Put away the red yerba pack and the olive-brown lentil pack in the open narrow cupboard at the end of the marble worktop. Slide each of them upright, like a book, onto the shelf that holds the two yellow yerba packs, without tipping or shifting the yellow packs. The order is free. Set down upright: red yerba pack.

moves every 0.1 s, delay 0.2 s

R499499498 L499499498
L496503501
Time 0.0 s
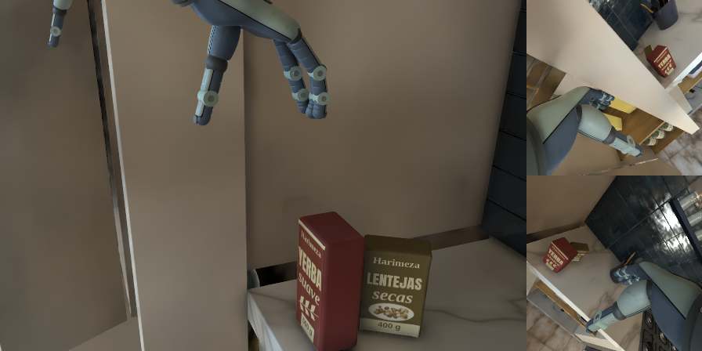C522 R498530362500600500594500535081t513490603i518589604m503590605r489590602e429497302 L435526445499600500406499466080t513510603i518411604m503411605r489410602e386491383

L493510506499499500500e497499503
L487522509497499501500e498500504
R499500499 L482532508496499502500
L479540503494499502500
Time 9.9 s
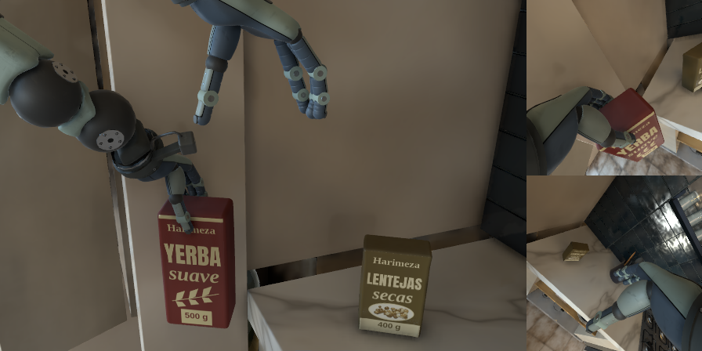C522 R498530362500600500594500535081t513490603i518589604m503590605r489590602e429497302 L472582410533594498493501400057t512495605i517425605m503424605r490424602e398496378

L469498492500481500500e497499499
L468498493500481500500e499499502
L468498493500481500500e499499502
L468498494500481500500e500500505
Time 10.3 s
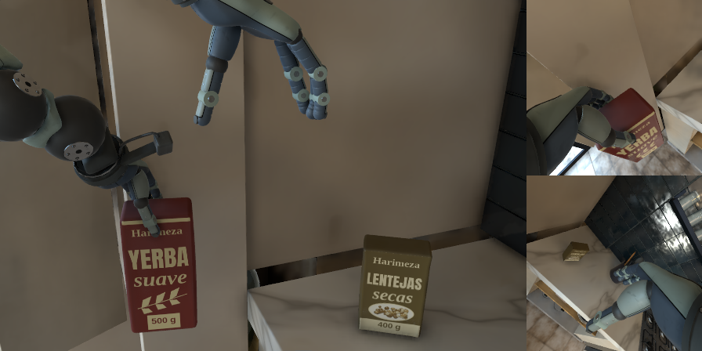C522 R498530362500600500594500535081t513490603i518589604m503590605r489590602e429497303 L459582407532594508522501402057t512495605i517425605m503424605r490424602e396495378

L469498495500481500500e500501507
L469499498499481500500
L469499503499482500500
L467498509500481500500
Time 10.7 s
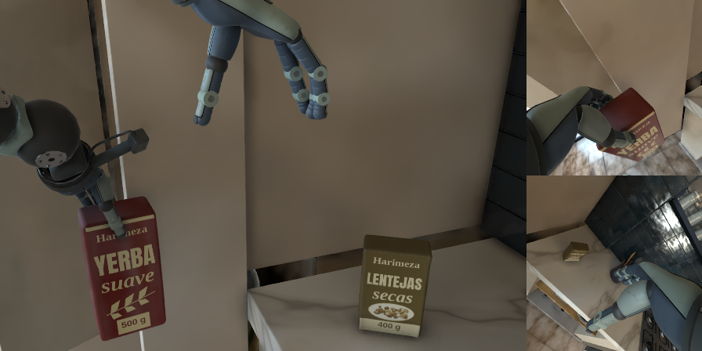C522 R498530362500600500594500535081t513490603i518589604m503590605r489590602e429497303 L446581406529594516548500412057t512495605i517425605m503424605r490424602e394494381

L466498514500481501500
L465499519500481501500
L464500524500482500500
L462502529500482500500
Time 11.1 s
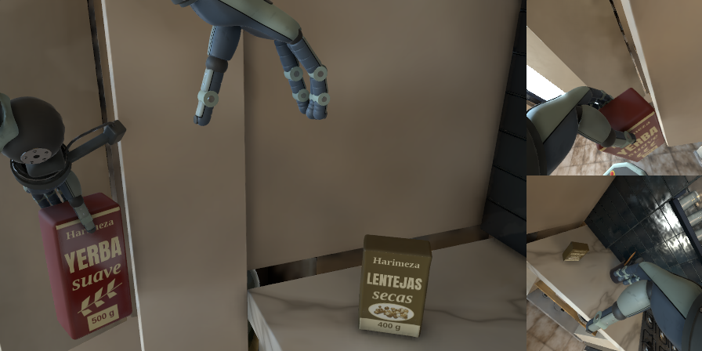C522 R498530362500600500594500535081t513490603i518589604m503590605r489590602e429497303 L434581410524594522568500427057t512495605i517425605m503424605r490424602e392493384

L462504533500484500500
L464506538500487500500
L470508542501491500500e493504525
L476510546501495500500e497507525
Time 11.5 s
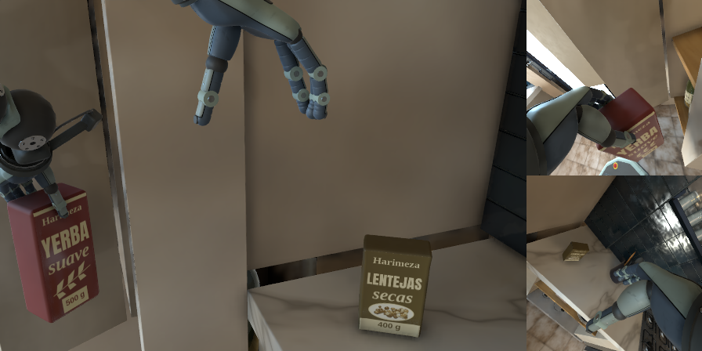C522 R498530362500600500594500535081t513490603i518589604m503590605r489590602e429497303 L418583422517595528585500447057t512495605i517425605m503424605r490424602e386493394

L484508548
L492503550500502501500
L501494550501507501500
L509483547501512500500
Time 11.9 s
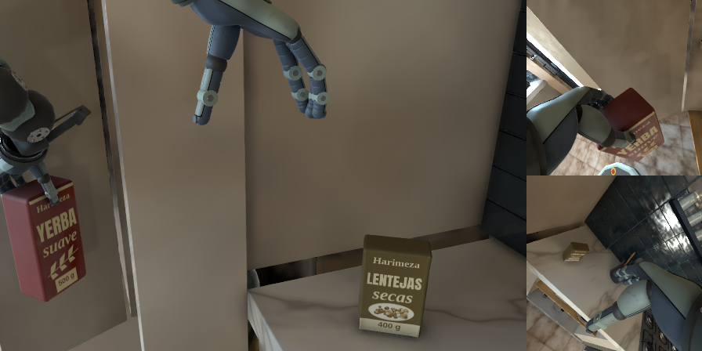C522 R498530362500600500594500535081t513490603i518589604m503590605r489590602e429497302 L408588442515595529589500455057t512495605i517425605m503424605r490424602e383495406

L514470541501515499500
L514459534501517499500t503468494r500506500
L511458523501516500500
L507467512501511500500e498490477
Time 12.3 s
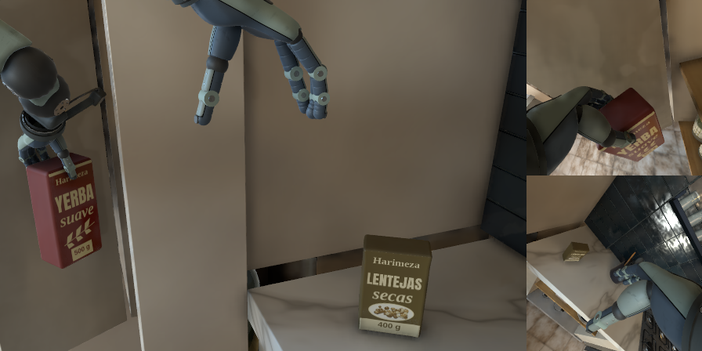C522 R498530362500600499594500535081t513490603i518589604m503590605r489590602e429497302 L411581465519595526580500440057t512495605i517425605m503424605r490424602e376496410

L504473506501508500500e514487454
L503474504501507500500e517489453
L503472503501508500500e513494462
L503469504500508499500e511497468
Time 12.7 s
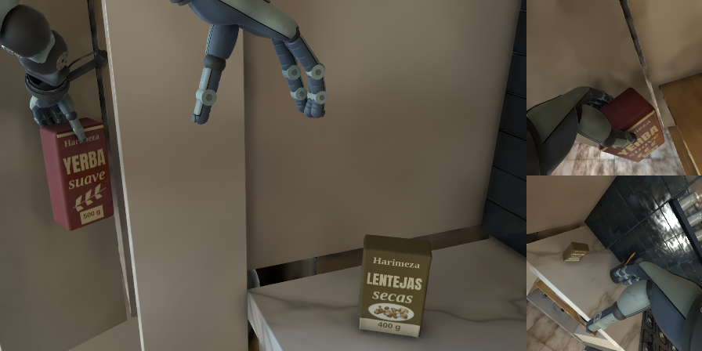C522 R498530362500600500594500535081t513490603i518589604m503590605r489590602e429497302 L414569471523595523570500429057t514495605i517425605m503425605r489425602e377492401

L503465504500508499500e510499471
L503469502500507500500t500467494e508500480
L503479500501505500500e505500490
L502488499
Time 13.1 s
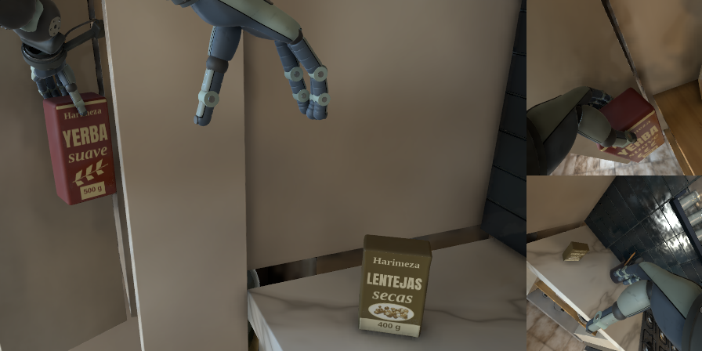C522 R498530362500600499594500535081t513490603i518589604m503590605r489590602e429497303 L416555473526595520560500420057t514495605i517425605m503425605r489425602e382490384

hold
hold
hold
hold
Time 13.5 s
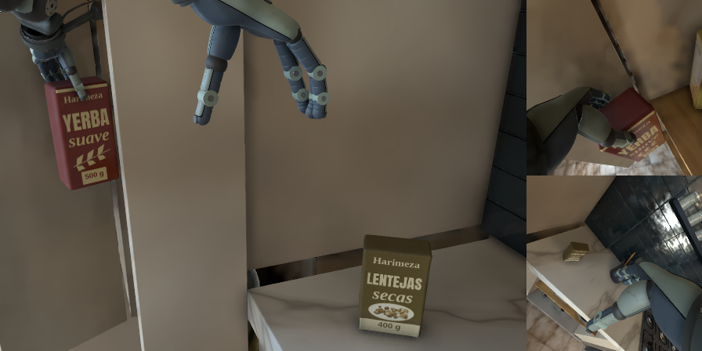C522 R498530362500600500594500535081t513490603i518589604m503590605r489590602e429497302 L417552474526595519558501419057t513495605i517425605m503425605r489425602e382490383

hold
L499497497
L499497496
hold
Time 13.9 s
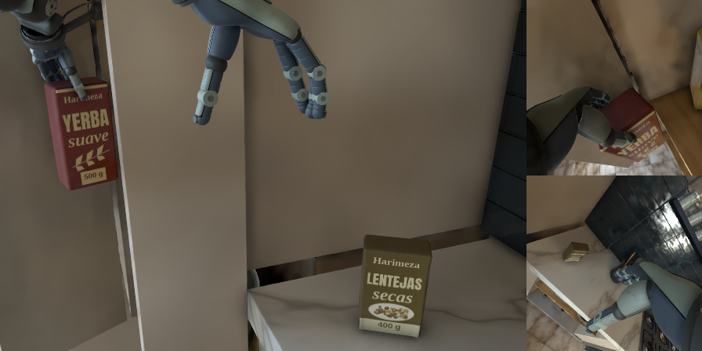C522 R498530362500600500594500535081t513490603i518589604m503590605r489590602e429497302 L417552474526594520558501419057t513495605i517425605m503425605r489425602e382490383

hold
hold
L504499506499502499500
L510501515499504499500
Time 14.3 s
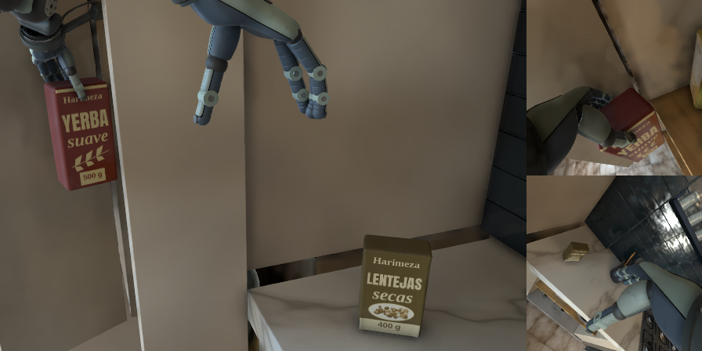C522 R498530362500600500594500535081t513490603i518589604m503590605r489590602e429497302 L417552473526594520558501419057t513495605i517425605m503425605r489425602e382490382

L515501521499507499500
L519499523500509499500
L522498522500511500500
L524497521501511500500
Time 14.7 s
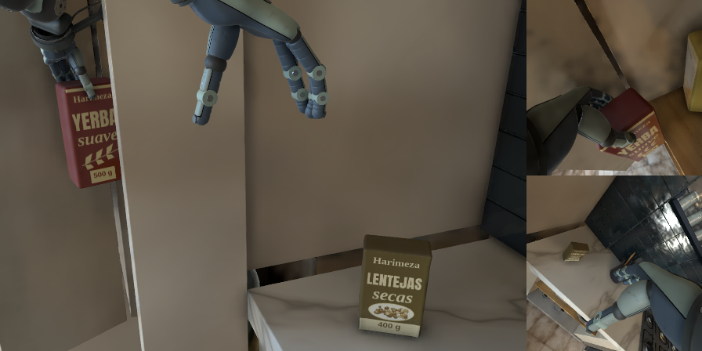C522 R498530362500600500594500535081t513490603i518589604m503590605r489590602e429497303 L422553481529594516552498414057t513495605i517425605m503424605r489425602e385491391

L523496521501511500500
L520496522501511499500
L517497524500508499500
L513499522500505500500
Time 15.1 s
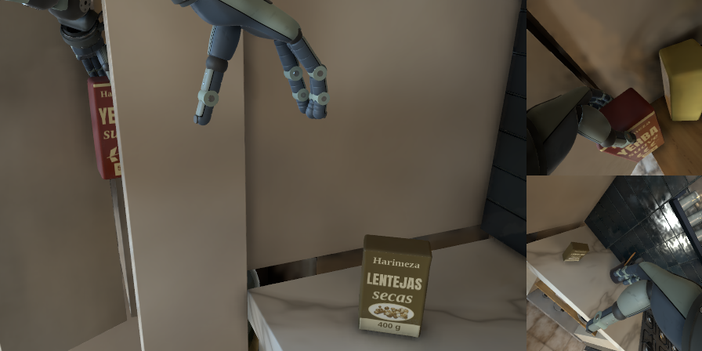C522 R498530362500600500594500535081t513490603i518589604m503590605r489590602e429497302 L433553491531595511537499407057t513495605i517425605m503424605r489425602e388495401

L508502513
L503504503
L501502497
hold
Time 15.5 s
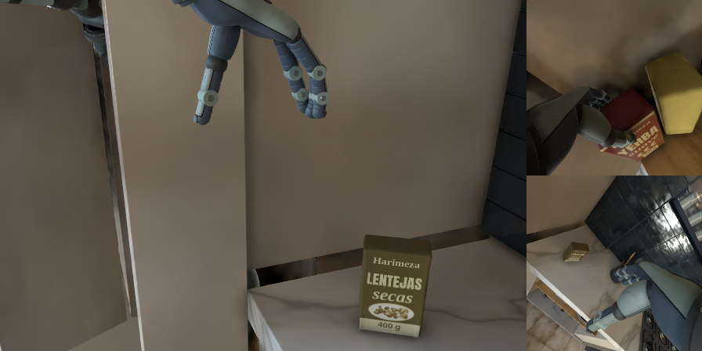C522 R498530363500600499594500535081t513490603i518589604m503590605r489590602e429497302 L438554499531595509531499405057t513495605i517425605m503425605r489425602e391499408

hold
hold
L499501500t500475497i500514500m500508499r500504500
Lt500491500i500505500m500503500r500501500
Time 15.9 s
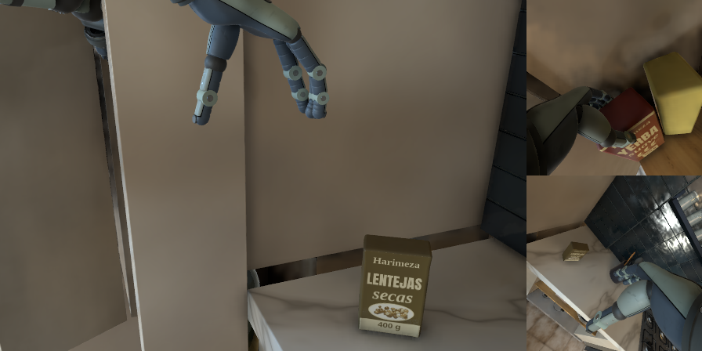C522 R498530362500600500594500535081t513490603i518589604m503590605r489590602e429497302 L438554498531594509531499405057t513495605i517425605m503425605r489425602e392499408

Lt500501500i500499500m500499500r500499500
hold
Lt500499500i500499500m500499500r500499500
Lt500499500i500499500m500499500r500498500
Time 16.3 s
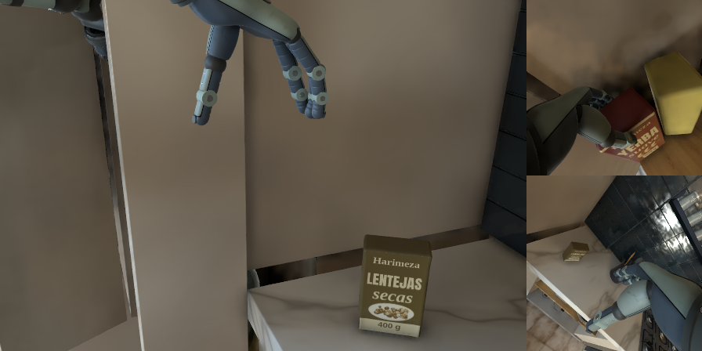C522 R498530362500600500594500535081t513490603i518589604m503590605r489590602e429497303 L438554499532594509531499405062t513498605i517424605m503424605r489424602e392499408

Lt501501500i500497500m500497500r500497500
Lt501506500i500493500m500493500r500494500
Lt500510499i500493500m500491500r500492500
L499498498t500511498i500492499m500492500r500492500
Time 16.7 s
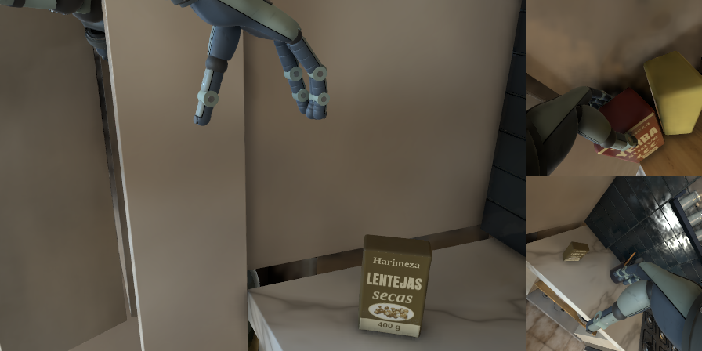C522 R498530362500600500594500535081t513490603i518589604m503590605r489590602e429497302 L438555499531594509531499405066t513500604i517421605m503421605r489421602e392499408

Lt500508498
Lt500501500i500499500m500499500
Lt500498501
hold
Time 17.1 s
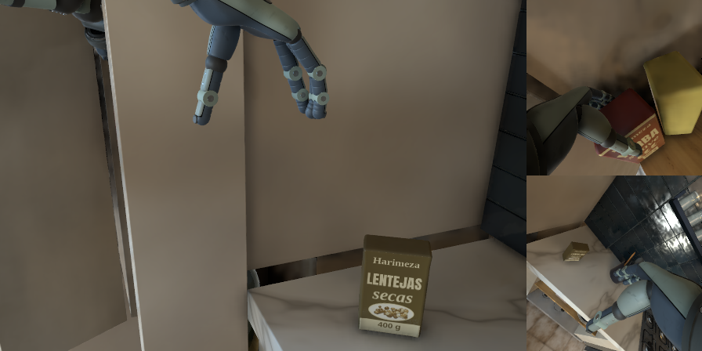C522 R498530362500600500594500535081t513490603i518589604m503590605r489590602e429497302 L438555499532594509531499405080t513511603i518412605m503413606r489413602e392499408

hold
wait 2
L499498499
Lt500499501
hold
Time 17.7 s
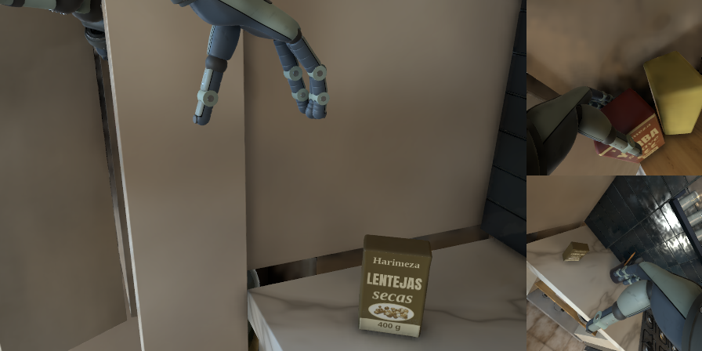C522 R498530362500600500594500535081t513490603i518589604m503590605r489590602e429497302 L438555499532594509531499405080t513509604i518413605m503413606r489413602e392499408

L498498499t500498501
L494492497501500500500
L491486493503500500500
L491480490505501501500
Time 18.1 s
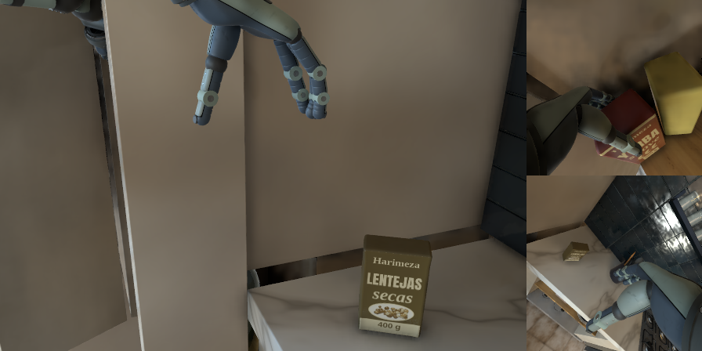C522 R498530362500600500594500535081t513490603i518589604m503590605r489590602e429497302 L438554499531594509531499405080t513509604i518413605m503413606r489413602e392499408

L492478488507501502500
L494482483508499504500
L493488477509498505500t500501500
L485495469508495507500
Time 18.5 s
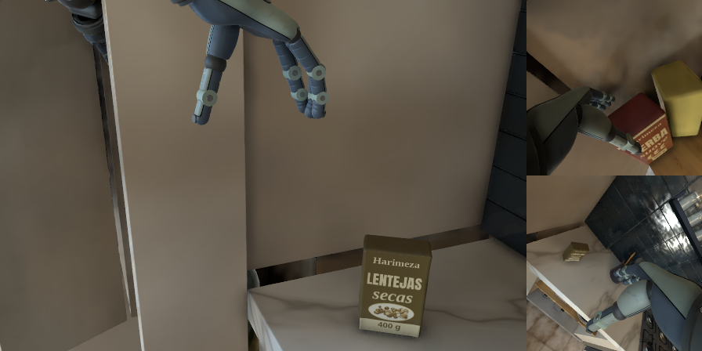C522 R498530362500600500594500535081t513490603i518589604m503590605r489590602e429497302 L434546494529594518531509405080t513507604i518413605m503413606r489413602e390495399

L475503463505491508500
L472518466501489506500
L472533472497488503500
L475541478496488502500e509503492
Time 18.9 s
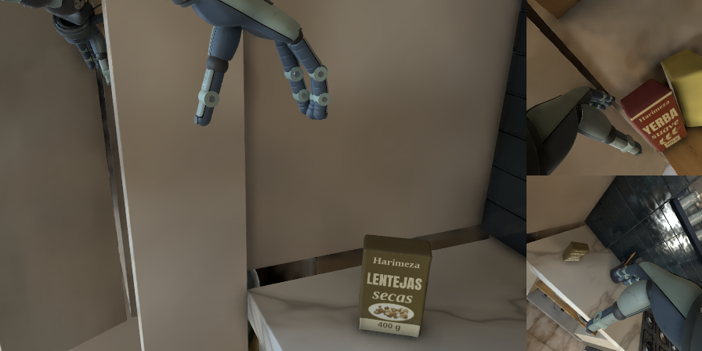C522 R498530362500600500594500535081t513490603i518589604m503590605r489590602e429497302 L427546483518594528538520410080t513508604i518413605m503413606r489413602e390493387

L476544480496488501500e510504495
L475541477497488501500
L472537472498489502500
L469532467500488504500
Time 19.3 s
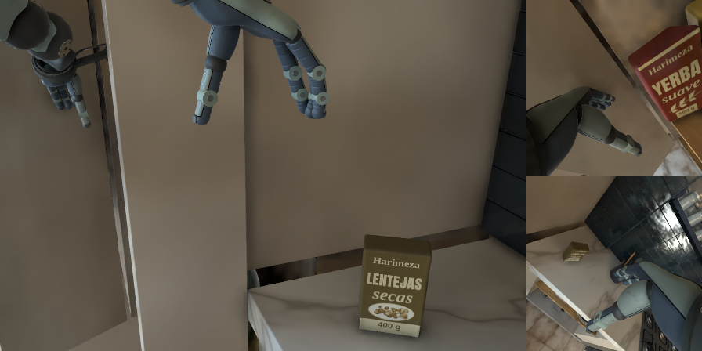C522 R498530362500600499594500535081t513490603i518589604m503590605r489590602e429497303 L414566472510596525555516418080t513508604i518413605m503413606r489413602e393493381

L470528463502488506500
L478522458502488507500e513507482
L488517452502488508500e506504487
L500513449501491507500e499500493
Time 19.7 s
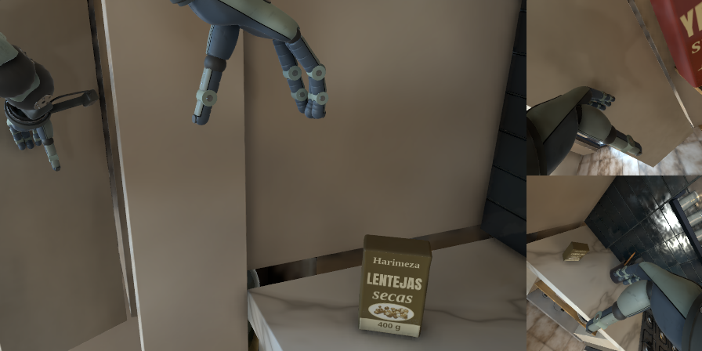C522 R498530362500600500594500535081t513490603i518589604m503590605r489590602e429497303 L403578459500596528565521427080t513508604i518413605m503413606r489413602e396495376

L510510449500495504500e496498499
L518510451498498501500e496497506
L524510455497501499500e499499514
L534512462495504495500e503501519
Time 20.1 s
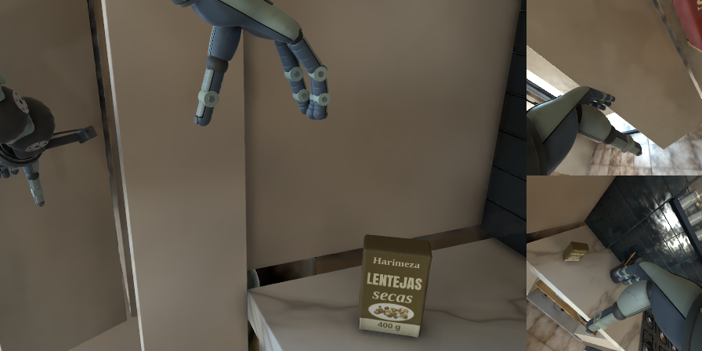C522 R498530362500600500594500535081t513490603i518589604m503590605r489590602e429497303 L404584438489595529571528435080t513508604i518413605m503413606r489413602e396495372

L541514470494506491500e507503523
L543514475493508488500e507503519
L542512476494509486500e504502511
L539509475495510484500e502501505
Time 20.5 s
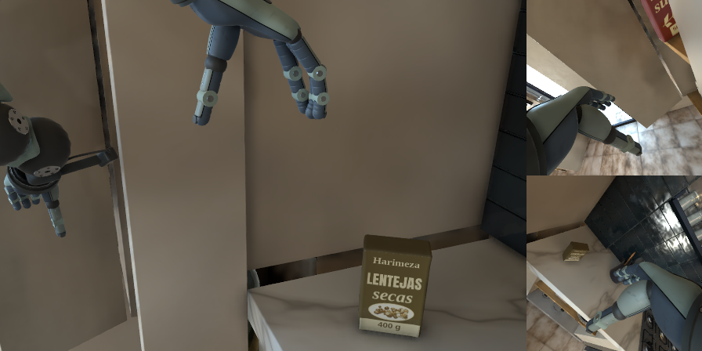C522 R498530362500600500594500535081t513490603i518589604m503590605r489590602e429498303 L420589422499597523569517429080t513508604i518413605m503413606r489413602e397495379

L537507474496511484500
L535505477496511484500
L533505481497512485500
L530504486498512485500
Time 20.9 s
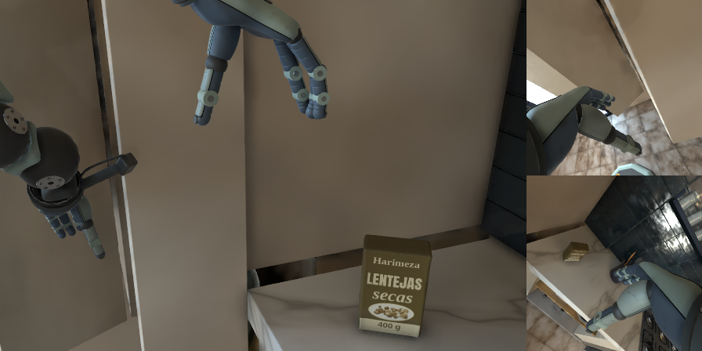C522 R498530362500600500594500535081t513490603i518589604m503590605r489590602e429497303 L437593412524596514559498419080t513508604i518413605m503413606r489413602e398496381

L527504490499513485500
L525503495500513486500
L525502498501513486500
L524501501502513486500
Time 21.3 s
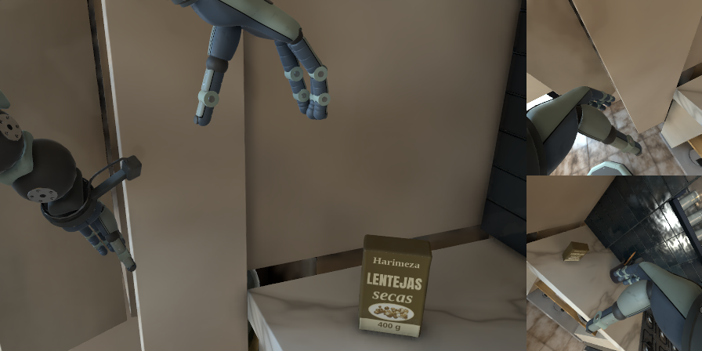C522 R498530362500600500594500535081t513490603i518589604m503590605r489590602e429497303 L453595406548587504538483409080t513508604i518413605m503413606r489413602e399496383

L524500504503513486500
L526499506504513487500
L531498507505513487500
L539496509506513488500
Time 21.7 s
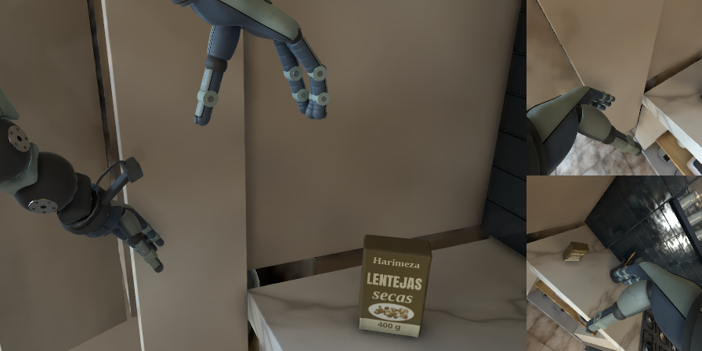C522 R498530362500600500594500535081t513490603i518589604m503590605r489590602e429497303 L463595407563578497519481404080t513508604i518413605m503413606r489413602e401498385

L545495511506512490500
L549496512506509492500
L552496512505507493500
L552496511504506495500
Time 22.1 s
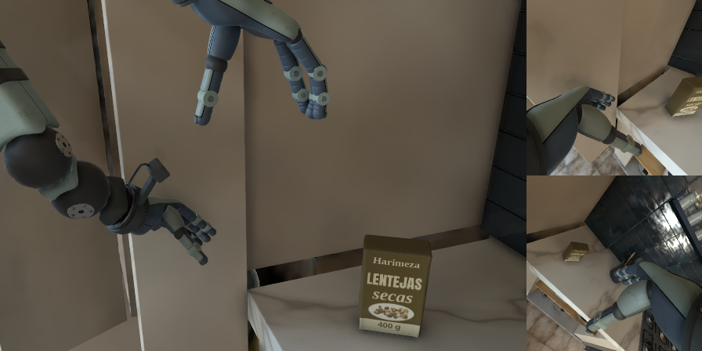C522 R498530362500600500594500535081t513490603i518589604m503590605r489590602e429497303 L482594411574567491499488401080t513508604i518413605m503413606r489413602e407502389

L551496511504505497500
L552496511503504497500
L553495509502504497500
L552494508502504498500
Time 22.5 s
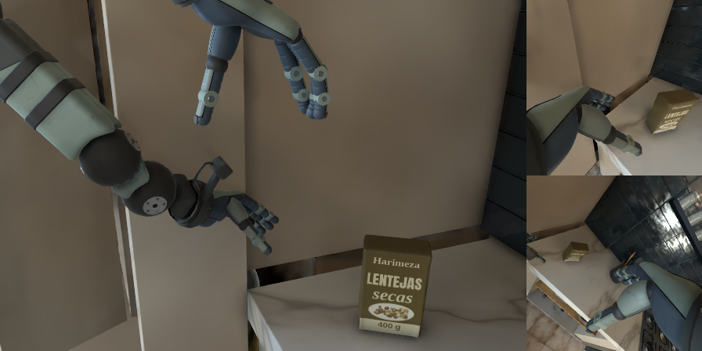C522 R498530362500600500594500535081t513490603i518589604m503590605r489590602e429497302 L505593417577563488489494401080t513508604i518413605m503413606r489413602e416511393

L552494506502505498500
L548494504502505497500
L543494501501505497500
L532495500501504498500
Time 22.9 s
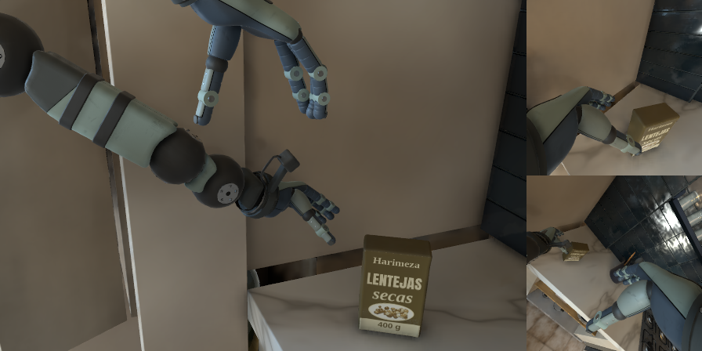C522 R498530362500600500594500535081t513490603i518589604m503590605r489590602e429497302 L528591420578561485483498402080t513508604i518413605m503413606r489413602e426523394

L520496499501503498500
L509497499
L501498499
hold
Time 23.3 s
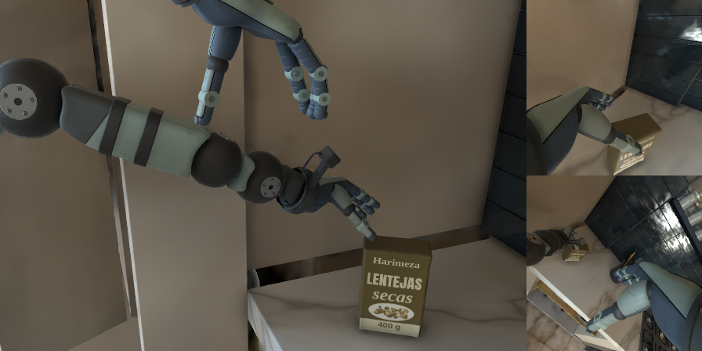C522 R498530362500600500594500535081t513490603i518589604m503590605r489590602e429497302 L541589421579559481477500403080t513508604i518413605m503413606r489413602e432536393

hold
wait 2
L498500500
L498500501
hold
